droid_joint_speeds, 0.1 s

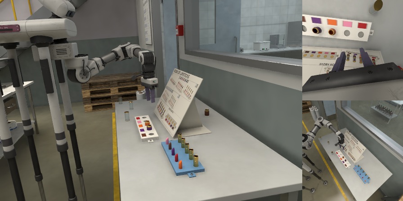R joints -38 106 88 120 75 83 79, 620 -167 128, 0 0 -100, -32 95 0, 44. Torso joints 652. Base. Camera 436 -1405 459, 14 95 -26, 98 -17 -7

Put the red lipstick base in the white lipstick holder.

[-0.53, -0.06, -0.14, -0.07, 0.00, 0.10, 0.71, 0.60, 0.000, 0.000, 0.000, 0.00]
